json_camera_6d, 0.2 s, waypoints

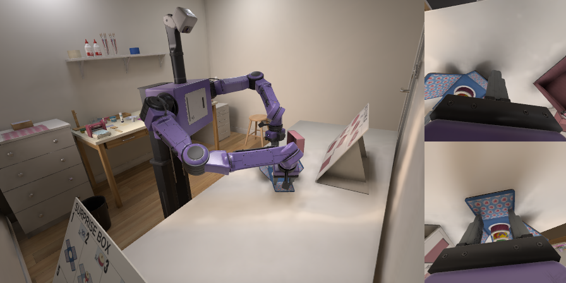R 309 173 925, 15 61 78, -99 4 15, 55. L 329 52 1110, 10 91 41, 86 -28 42, 0. Camera 552, -9 -92 -37
{"right": {"position": [0.309, 0.173, 0.925], "rotation": [-0.059, 0.792, -0.607, -0.988, 0.042, 0.151], "gripper": 0.055}, "left": {"position": [0.329, 0.052, 1.110], "rotation": [-0.498, -0.309, 0.810, 0.861, -0.284, 0.421], "gripper": 0.000}}

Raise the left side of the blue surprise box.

{"right": {"position": [0.309, 0.180, 0.927], "rotation": [-0.058, 0.793, -0.607, -0.988, 0.042, 0.149], "gripper": 0.056}, "left": {"position": [0.324, 0.047, 1.071], "rotation": [-0.497, -0.308, 0.811, 0.862, -0.282, 0.421], "gripper": 0.000}}
